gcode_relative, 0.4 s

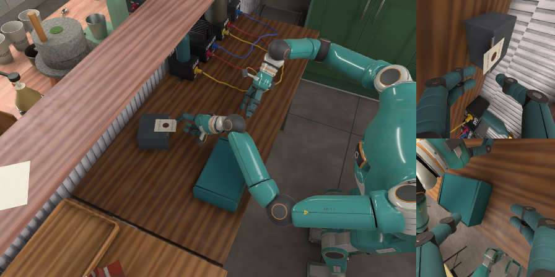R 558 -98 942, 29 60 -74, 24 -80 -55, 80, tips 0 -49 146, 12 48 147, -12 48 147. L 776 -14 900, 83 -25 -50, 54 12 83, 32, tips 0 25 145, 12 -24 147, -12 -24 147. Base. Camera 500 705 1808, 15 -59 -79, -97 -25 0

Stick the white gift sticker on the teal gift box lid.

T1 G91 G1 X0.0 Y0.0 Z1.1 A0.0 B0.0 C0.0 S55.9
T1 M100 (thumb) 0.0 11.5 -0.1
T1 M100 (index) 0.0 -12.5 -0.1
T1 M100 (middle) 0.0 -13.6 0.0
T2 G91 G1 X14.2 Y1.7 Z-11.3 A0.0 B0.0 C0.0 S21.4
T2 M100 (thumb) 0.0 -4.7 -0.6
T2 M100 (index) 0.0 5.5 0.1
T2 M100 (middle) 0.0 6.3 -0.2
